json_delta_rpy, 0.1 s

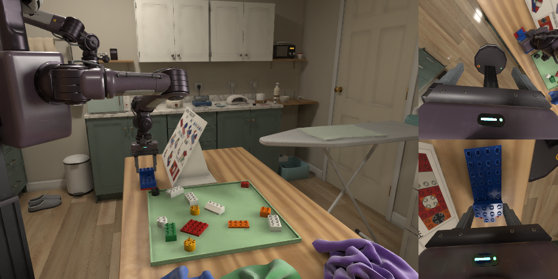R 427 -141 47, 0 0 -100, -71 71 0, 63. L 369 67 370, 0 0 -100, 0 -100 0, 110. Base. Camera -440 -957 497, 84 48 -27, 49 -87 -1

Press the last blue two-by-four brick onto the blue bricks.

{"right": {"position": {"x": 0.4, "y": 0.0, "z": 4.8}, "grip": 0.66}, "left": {"position": {"x": 0.7, "y": 0.0, "z": -0.3}}}
